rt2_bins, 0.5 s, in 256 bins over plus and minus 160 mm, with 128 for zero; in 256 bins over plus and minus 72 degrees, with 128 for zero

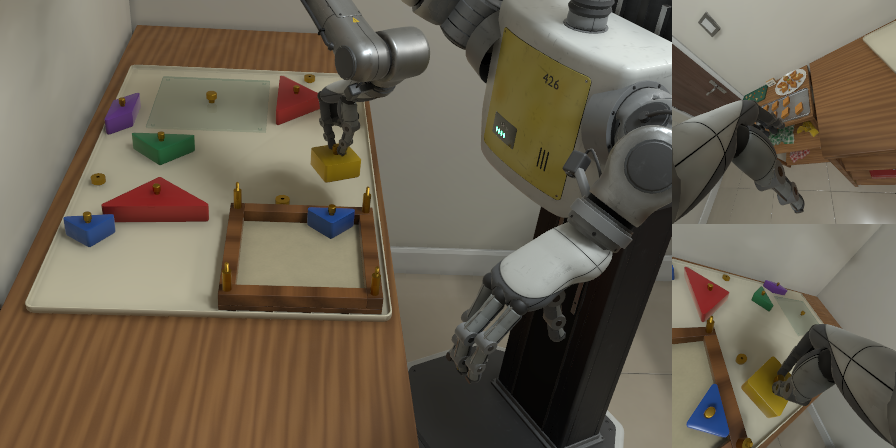R 378 -183 137, 0 -1 -100, 24 -97 1, 2, tips 16 36 134, 17 61 135, 7 48 68, -11 46 60. L 472 423 234, 0 0 -100, -100 0 0, 104, tips 9 10 133, 25 -112 135, 6 -113 135, -11 -113 131. Base. Camera 943 894 810, -39 -72 -57, -90 43 6

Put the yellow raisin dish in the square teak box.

0 187 178 125 126 128 158 255 128 128 128 128 128 128 128 128 128 128 128 128 128 128 128 128 128 128 0 128 128 128 128 128 128 128 128 128 128 128 128 128 128 128
